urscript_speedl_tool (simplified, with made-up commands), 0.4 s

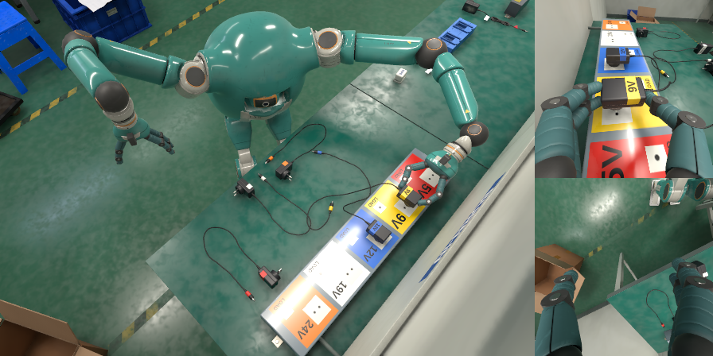R -379 840 576, 0 100 0, 96 0 28, 126, tips 0 -75 146, 12 74 147, -12 74 147. L 397 932 485, -70 47 -54, -62 -2 78, 54, tips 0 35 145, 12 -37 147, -12 -36 146. Base. Camera 1841, -3 86 50, 100 3 0

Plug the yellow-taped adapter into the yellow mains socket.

right: speedl(in_tool([0.000, 0.000, 0.000, 0.00, 0.00, 0.00]), a=5)
right: rq_move(0)
right: set_thumb([0.000, 0.000, 0.000])
right: set_index([0.000, 0.000, 0.000])
right: set_middle([0.000, 0.000, 0.000])
left: speedl(in_tool([-0.024, 0.004, 0.009, -0.02, -0.02, 0.01]), a=5)
left: rq_move(175)
left: set_thumb([0.000, 0.000, 0.000])
left: set_index([0.000, 0.000, 0.000])
left: set_middle([0.000, 0.000, 0.000])
set_base([0.000, 0.000, 0.000])
